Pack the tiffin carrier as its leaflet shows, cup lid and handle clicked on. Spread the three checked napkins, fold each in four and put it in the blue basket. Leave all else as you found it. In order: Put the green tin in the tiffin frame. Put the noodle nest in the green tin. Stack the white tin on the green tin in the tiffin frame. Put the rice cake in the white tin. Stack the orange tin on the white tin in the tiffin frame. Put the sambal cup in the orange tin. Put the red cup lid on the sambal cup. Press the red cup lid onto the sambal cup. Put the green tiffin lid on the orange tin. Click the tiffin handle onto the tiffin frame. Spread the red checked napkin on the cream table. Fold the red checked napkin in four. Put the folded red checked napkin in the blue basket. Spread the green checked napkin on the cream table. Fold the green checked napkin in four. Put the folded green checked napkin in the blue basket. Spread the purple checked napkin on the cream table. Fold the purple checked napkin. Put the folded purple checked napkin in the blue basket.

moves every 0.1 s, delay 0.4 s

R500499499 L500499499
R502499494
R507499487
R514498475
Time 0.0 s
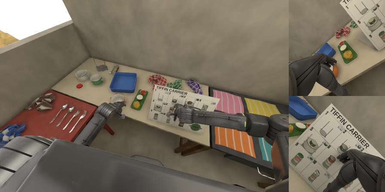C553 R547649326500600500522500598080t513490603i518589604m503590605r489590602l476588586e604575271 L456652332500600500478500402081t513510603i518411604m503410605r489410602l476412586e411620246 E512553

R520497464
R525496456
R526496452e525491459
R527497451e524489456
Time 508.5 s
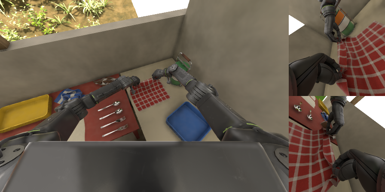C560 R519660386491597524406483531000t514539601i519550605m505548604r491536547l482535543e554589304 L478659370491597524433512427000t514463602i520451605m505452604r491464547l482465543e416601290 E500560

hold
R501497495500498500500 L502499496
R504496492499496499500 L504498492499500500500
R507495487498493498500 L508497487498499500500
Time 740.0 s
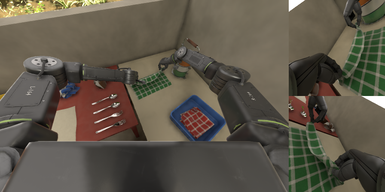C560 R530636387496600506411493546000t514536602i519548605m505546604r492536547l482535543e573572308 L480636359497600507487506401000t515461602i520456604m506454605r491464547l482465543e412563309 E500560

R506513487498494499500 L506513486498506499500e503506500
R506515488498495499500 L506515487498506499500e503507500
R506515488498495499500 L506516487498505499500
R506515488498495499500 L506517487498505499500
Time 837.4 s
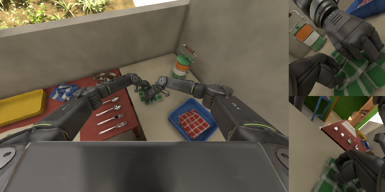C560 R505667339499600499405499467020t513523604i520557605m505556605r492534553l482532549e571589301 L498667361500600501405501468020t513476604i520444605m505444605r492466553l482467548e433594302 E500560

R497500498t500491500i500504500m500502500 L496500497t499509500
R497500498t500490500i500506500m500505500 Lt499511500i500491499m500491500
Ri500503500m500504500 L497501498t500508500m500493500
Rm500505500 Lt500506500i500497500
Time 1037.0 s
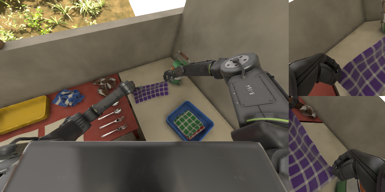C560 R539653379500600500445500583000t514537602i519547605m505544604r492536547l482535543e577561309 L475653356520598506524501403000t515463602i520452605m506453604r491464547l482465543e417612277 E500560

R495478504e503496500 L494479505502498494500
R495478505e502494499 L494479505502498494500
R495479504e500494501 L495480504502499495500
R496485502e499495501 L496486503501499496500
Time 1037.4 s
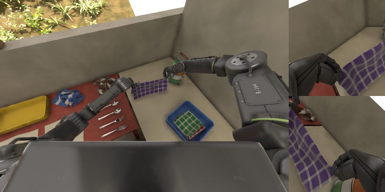C560 R538646381499600500444500583000t514537602i519547605m505544604r492536547l482535543e578558309 L473646358527596507526500403000t515463602i520452605m506453604r491464547l482465543e414610277 E500560

Re498497501
R499497499
L500498499
hold
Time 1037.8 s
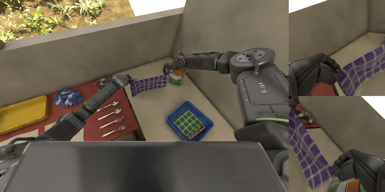C560 R537640383500600500444500583000t514537602i519547605m505544604r492536547l482535543e579556309 L472640360532594510527500404000t515463602i520452605m506453604r491464547l482465543e412609277 E500560

hold
hold
hold
hold
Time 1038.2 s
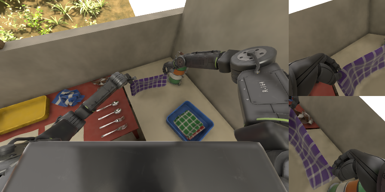C560 R537639384499600499444500583000t514537602i519547605m505544604r492536547l482535543e579555309 L472639360533594510528500404000t515463602i520452605m506453604r491464547l482465543e412609277 E500560

hold
hold
hold
R499499497
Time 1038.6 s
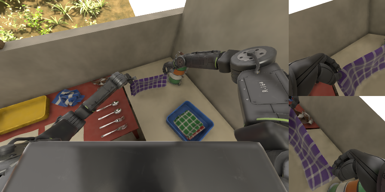C560 R537639384499600500444500583000t514537602i519547605m505544604r492536547l482535543e579555309 L472639360533594510528500404000t515463602i520452605m506453604r491464547l482465543e412609277 E500560

hold
hold
hold
hold
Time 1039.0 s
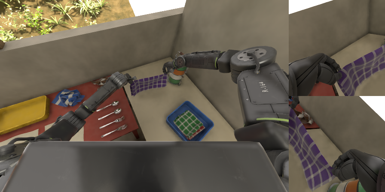C560 R536639383499600500444500583000t514537602i519547605m505544604r492536547l482535543e579555309 L472639360533594510528500404000t515463602i520452605m506453604r491464547l482465543e412609277 E500560

R500499499
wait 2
R500502498 L500502498
R500506497501500499500 L500507498500500501500
R500509497 L500510498500500502500
R500511497 L501512498499501502500
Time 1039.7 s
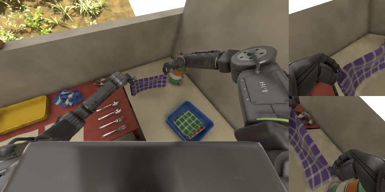C560 R536639383499600500444500583000t514537602i519547605m505544604r492536547l482535543e579555309 L472639360533594510528500404000t515463602i520452605m506453604r491464547l482465543e412609277 E500560

R500511495 L501512496499501502500
R501510493e502511498 L502511493
R502509490e505509497 L503510491500500502500
R503509489e506509496 L503509490
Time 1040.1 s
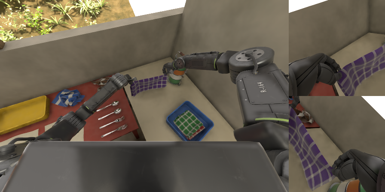C560 R537642383500600500444500583000t514537602i519547605m505544604r492536547l482535543e578556309 L472642360532594509527500404000t515463602i520452605m506453604r491464547l482465543e413610277 E500560

R504507487e507504496 L504507488
R505505486e508501496 L505505487
R506503484e509497496 L506504485500501500500
R506502483e510495495 L506503484
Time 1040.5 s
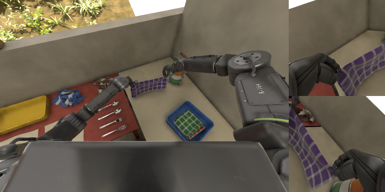C560 R537646381500600500444500583000t514537602i519547605m505544604r492536547l482535543e580559308 L473646358530595508527500404000t515463602i520452605m506453604r491464547l482465543e413611275 E500560

R506501483e510495495 L506502483
R506502482e510496495 L506502483500501500500
R505503482e512501493 L507503483
R505505482e514507491 L507505484499501501500
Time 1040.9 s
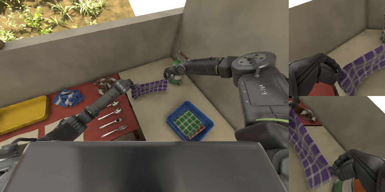C560 R539648377500600501444500583000t514537602i519547605m505544604r492536547l482535543e583558307 L474648353530595509526500404000t515463602i520452605m506453604r491464547l482465543e413612273 E500560

R506507482499501500500e516514489 L507507484
R506508482 L506508484499501502500e501503496
R506508482500501500500 L506508484e500503495
R506508483 L506508483500501502500e501502494
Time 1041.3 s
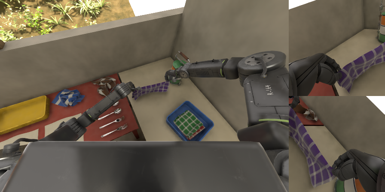C560 R542649371500600500444500583000t514537602i519547605m505544604r492536547l482535543e587557305 L477649347529595508525500403000t515463602i520452605m506453604r491464547l482465543e413614270 E500560

R505508483 L506508483
R505508482500501500500 L507509483500501501500
R505509483 L506510484499501501500
R506512484500501500500 L506512485499501502500
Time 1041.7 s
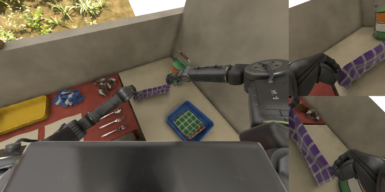C560 R544651366500600500445500584000t514537602i519547605m505544604r492536547l482535543e592561300 L479652343528596507525500403000t515463602i520452605m506453604r491464547l482465543e413615268 E500560

R505513485500501500500 L506513485
R505514485 L506514486500501502500
R505515484500502500500 L505514485500501502500
R505514485 L505514485499501502500
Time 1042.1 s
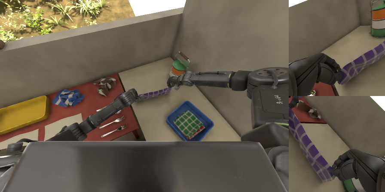C560 R546655361500600500446500584000t514537602i519547605m505544604r492536547l482535543e596565297 L481655338526596506524500403000t515463602i520452605m506453604r491464547l482465543e414616265 E500560

R505514485500502500500 L505514485499501502500
R505514485 L506514485499501502500
R505515486500502500500 L505515486500501503500
R505516487 L505516487
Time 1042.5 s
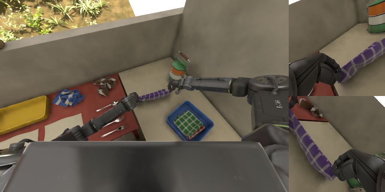C560 R548661356500600500448500585000t514537602i519547605m505544604r492536547l482535543e598570293 L483661333524597505522500403000t515463602i520452605m506453604r491464547l482465543e416618263 E500560

R504516487500503500500 L505516488500501503500
R504516487501503500500 L505517488499501503500
R505517487501503500500 L505517488499501503500e506503499
R505517488500503500500 L505516488499501503500
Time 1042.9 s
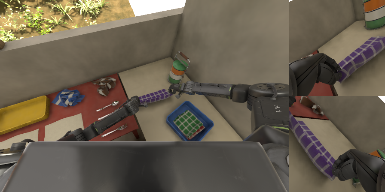C560 R549665352500600500449500586000t514537602i519547605m505544604r492536547l482535543e600574289 L485665329521598505522500402000t515463602i520452605m506453604r491464547l482465543e417619260 E500560

R504513490 L504512491
L502507495
L500503497
hold
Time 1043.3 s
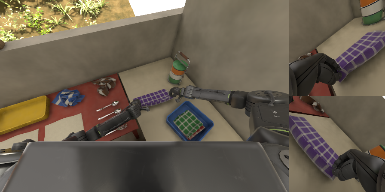C560 R551671348500600500452500588000t514537602i519547605m505544604r492536547l482535543e601579285 L486671325518598504520500402000t515463602i520452605m506453604r491464547l482465543e419620259 E500560

hold
hold
hold
hold
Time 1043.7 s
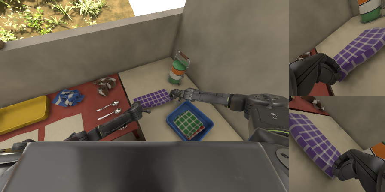C560 R552673347500600500453500588000t514537602i519547605m505544604r492536547l482535543e601581284 L487673324517599503520500402000t515463602i520452605m506453604r491464547l482465543e420621258 E500560

hold
R499499500
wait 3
R500503498501502499500 L500502498
R501506496 L501505496500500501500
R501509494500503500500 L502508495
R502508494500503500500 L502508494500499501500
R501508494500503500500 L502508494500499501500
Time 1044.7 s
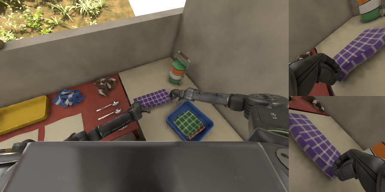C560 R552673347500600500453500588000t514537602i519547605m505544604r492536547l482535543e601581284 L487673324517599503520500402000t515463602i520452605m506453604r491464547l482465543e420621258 E500560

R501507495 L502507494
R501507495500502500500 L501506495500500501500
R501506495 L501506496500500501500
L500504497
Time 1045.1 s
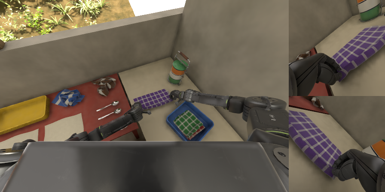C560 R552676346500600500456500590000t514537602i519547605m505544604r492536547l482535543e601584282 L488676323516599503521500402000t515463602i520452605m506453604r491464547l482465543e422621257 E500560

L500502498500500501500
hold
hold
hold
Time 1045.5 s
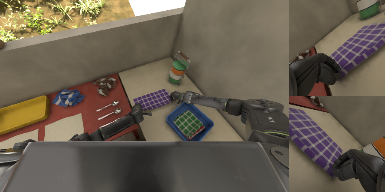C560 R553678345500600500458500591000t514537602i519547605m505544604r492536547l482535543e601586281 L488678321514599503521500402000t515463602i520452605m506453604r491464547l482465543e423622257 E500560

R500499498t500509496i499494498m499496498 L500500498t500492497i499507498m499505498l500500501
R500499496t499502499i500498499m500500499r500500502l500500501 L500499496t499499500i499503499m499501500r500500502
R501499495t499490501i500506500m500509501r500497504l500499504 L500499495t498510502i500496500m500494501r500503505l501501504
R501499495t499491502i500504501m501507502r500498504l501498506 L500499494i500497500m500495501r500502507l501502506
R501499495t498485502i500509501m500512502r500499503 L500500494t498515502i500490501m500490501
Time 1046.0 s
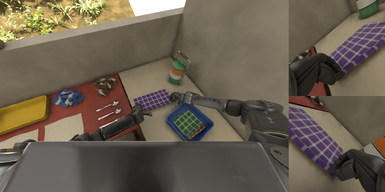C560 R553678344500600500458500591000t514537602i519547605m505544604r492536547l482535543e601586281 L488678321514599503521500402000t515463602i520451605m506453604r491464547l482465543e423622257 E500560

R501499495t499493502i500504501m500505501r500500502l500499503 L500500495t499506501i500497501m500497501r500500504
R501500495t500491501i500507500m500508500r500500502 L500500495t500508500i500493500m500494500l500500502
R501500495t500498500i500501500m500501500l500500501 L500500495t500502500i500499500m500499500
R501499495t500494500i500506500m500506500r500500502 L500500495t500507500i500493500m500493500
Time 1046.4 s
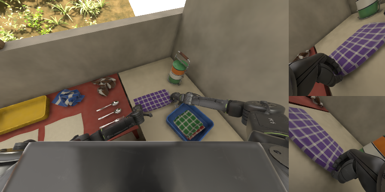C560 R554678343500600500458500591016t513525604i520554605m505554605r492534552l482533549e601586280 L489678319514599503521500402017t512475604i520446605m505445605r492466554l482467549e423622256 E500560

R501499496t500494500i500506500m500506500 L500499495t500506500i500494500m500493500
Rr500500502 Lm500494500
hold
Li500499500
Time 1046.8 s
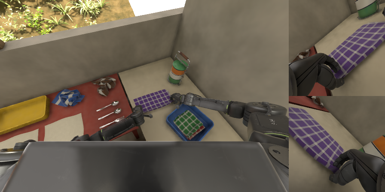C560 R554678342500600500458500591024t512521605i520558606m505558605r492534554l482533550e602586278 L489678318514599503521500402025t512479604i520442606m505442605r492466556l482467550e423622255 E500560

hold
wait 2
R499490498t500499500i500501500m500501500 L500491499t500502500i500499500m500499500
R499482498 L500482499
R499475499 L499476499i500499500e494497505
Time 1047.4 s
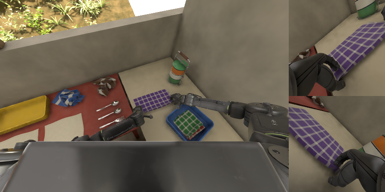C560 R554678341500600500458500591035t512515605i520563606m505564605r492534556l482533550e602586278 L489678318514599503521500402035t512484604i520437605m505436605r492466556l482467550e423622254 E500560

R498474499500499500500t500498500i500502500m500501500 L499475500500501500500t500502500i500497500m500498500
R495479498500494500500t500495500i500504500m500504500 L502479505500506501500t500504500i500495500m500496500
R491485498500488500500 L505485511500511501500i500496500
R488490497500484500500e498482516 L507490516500515502500
R485491497500482500500 L508492518500517502500
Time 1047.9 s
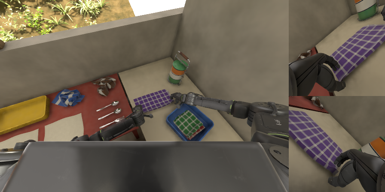C560 R554673341500600500458500591037t512515605i520564606m505565605r492534556l482533550e605582278 L489673318514599503521500402038t512486604i520436605m505435605r492466556l482467550e421622255 E500560

R485492496500481500500 L508492519501517502500
R485492496500481500500 L508493518501517502500
R485492496500481500500 L508493517501517501500
R486492496500481500500 L508492517500517501500
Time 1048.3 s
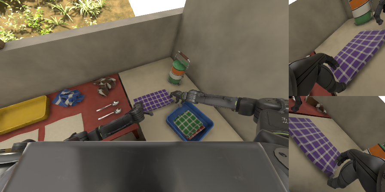C560 R551668341500600500447500585045t512510605i520568606m505569605r492534556l482533550e605577281 L491668321512599501509500400046t512490604i520432605m505432605r492466556l482467550e420620261 E500560

R486492497500481500500 L508492518500517502500
R486492497500481500500 L508492518500517502500
R487491497500482500500 L508492518500517502500
R487491497500482500500e473472528 L508492518500517501500
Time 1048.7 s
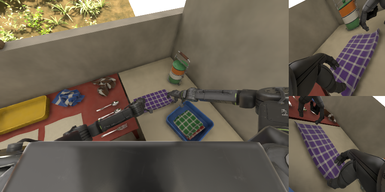C560 R547666339500600501429500571046t512510605i520568606m505569605r492534556l482533550e602569289 L494666327510600500489501401046t512490604i520432605m505432605r492466556l482467550e420617268 E500560

R487491497500482500500e475480523 L508492518501518502500
R486492495499481500500e481488516 L509492517501518501500
R484494494499480500500e484493512 L509494516501518501500
R483497493499480499500e484497511 L510496515501519501500
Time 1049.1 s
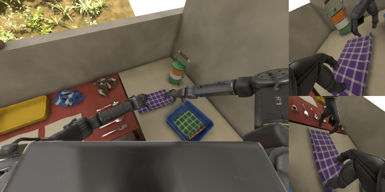C560 R542663339500600501416499554046t512510605i520568606m505569605r492534556l482533550e595559298 L497663334507600498469500405046t512490604i520432605m505431605r492466556l482467550e420614276 E500560

R482498493499479499500 L511497515501520501500e505482525
R482498493500479499500 L511497515501521501500
R481498493500479500500 L511497515501521501500
R481498493500480500500 L511497514501521501500
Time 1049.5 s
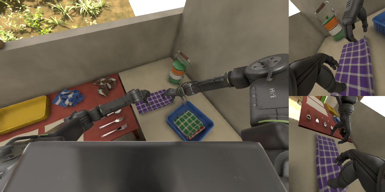C560 R537661338499600501406499534046t512510605i520568606m505569605r492534556l482533550e590556303 L500661339505600498450500413046t512490604i520432605m505431605r492466556l482467550e421609283 E500560

R480498492500480500500 L511498514501520501500
R481498492500480500500e483504508 L511498514501520501500
R481498492500479500500e484507507 L511498514501520500500
R481498492500479500500e485508506 L511497514501521500500
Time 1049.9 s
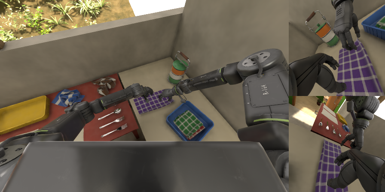C560 R532661335500600500401500510046t512510605i520568606m505569605r492534556l482533550e583555307 L504661344502600498431500428046t512490604i520432605m505431605r492466556l482467550e424603291 E500560

R481498493500479500500e486510505 L511497514502521500500
R482498493500481500500 L510497514502520501500
R487499495500487500500 L507497509
R493499497500493500500 L504498504501507500500
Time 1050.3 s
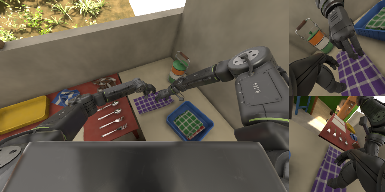C560 R525660333500600500401500486046t512510605i520568606m505569605r492534556l482533550e578556309 L508661349501600498416500446046t512490604i520432605m505431605r492466556l482467550e429598298 E500560

hold
L500499499500501500500
hold
R499499499
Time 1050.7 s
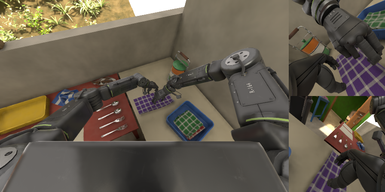C560 R520660331500600500406500467046t512510605i520568606m505569605r492534556l482533550e574558310 L511660354500600500407500464046t512490604i520432605m505431605r492466556l482467550e435595301 E500560

hold
R499501499 L499502498
R500508499e500511500 L499508498e501507501
R500517499e500521500 L499517498e501516501
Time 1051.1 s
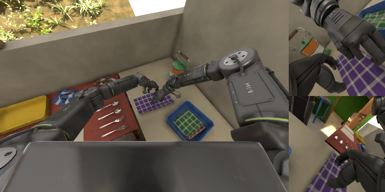C560 R520660331500600500406500466046t512510605i520568606m505569605r492534556l482533550e574558311 L511660354500600500406500466046t512490604i520432605m505431605r492466556l482467550e435595301 E500560

R500526499e500529500 L500525499e502524501
R499530499e499532500 L500530499e503528500
R499529499e499531500 L500529499e503529500
R499523498e500526500 L499523498e500527501
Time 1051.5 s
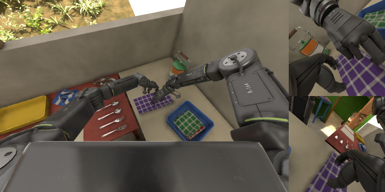C560 R520660332500600500406500466046t512510605i520568606m505569605r492534556l482533550e574559311 L511661354500600500406500466046t512490604i520432605m505431605r492466556l482467550e436595301 E500560

R500514498 L499514498e499518501
hold
hold
hold
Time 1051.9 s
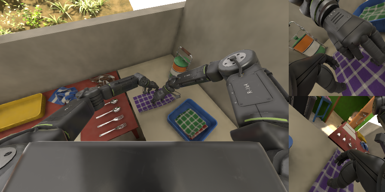C560 R520661331500600500406500466046t512510605i520568606m505569605r492534556l482533550e574559310 L511661354500600500406500466046t512490604i520432605m505431605r492466556l482467550e436595301 E500560

R499503500 L499502499
R499506500 L499506499
R498508501e498513499 L499508499
R498509500e499515498 L499509498
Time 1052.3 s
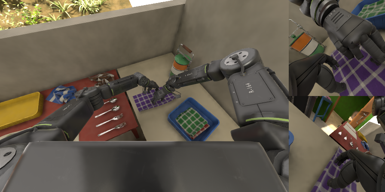C560 R520660331500600500406500466046t512510605i520568606m505569605r492534556l482533550e574558310 L511660354500600500406500466046t512490604i520432605m505431605r492466556l482467550e435594301 E500560

R499509500e499515498 L499509498
R499510500e498514498 L499509498
R499510500e498514498 L499508498
R499509500e498514498 L499508498
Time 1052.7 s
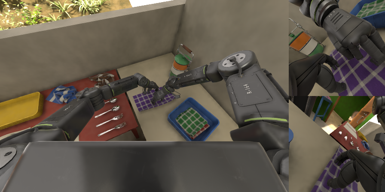C560 R519662332500600500406500466046t512510605i520568606m505569605r492534556l482533550e574561310 L511663354500600500406500466046t512490604i520432605m505431605r492466556l482467550e436595301 E500560

R499506500e499510498 L499505498
Re499507499
hold
hold
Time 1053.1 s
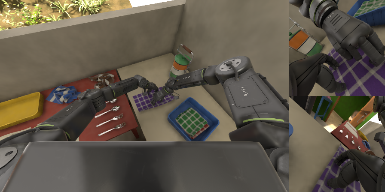C560 R519666332500600500406500466046t512510605i520568606m505569605r492534556l482533550e574565309 L511666354500600500406500466046t512490604i520432605m505431605r492466556l482467550e438596300 E500560

hold
R499500499 L499501499
R499502499 L499502499
R499503499 L500503499
R500504499 L500503498
R500504499 L500503498
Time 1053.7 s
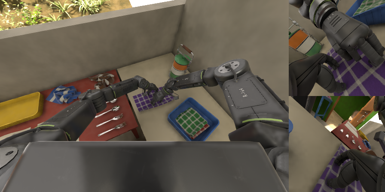C560 R519667332500600500406500466046t512510605i520568606m505569605r492534556l482533550e574567309 L511667354500600500406500466046t512490604i520432605m505431605r492466556l482467550e438597300 E500560

Ri501500500 L499503498
R500502499 Lt501500500
hold
hold
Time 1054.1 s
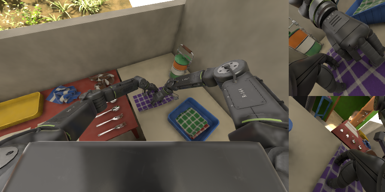C560 R519668333500600500406500466046t512510605i519568605m505569605r492534556l482533550e574568309 L511668354500600500406500466046t512490604i520432605m505432605r492466556l482467550e439597300 E500560

L499502499m500499501
hold
Ri501501500
Rt501501499 Lt501501500
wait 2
R500503498 L499502498500500500500
Rt499499501m499500500 Lt501500501m500498501
